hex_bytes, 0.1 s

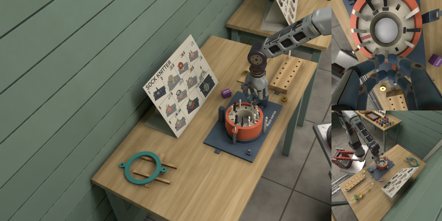R 270 1184 1156, 1 100 0, -68 1 73, 3, tips 18 -10 146, 18 9 147, -18 6 146, -18 -7 146. Camera 1335, -7 72 69, 99 10 0

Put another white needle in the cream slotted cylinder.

800800800800800800F028007CA80B80082980B80082880B8007D880B
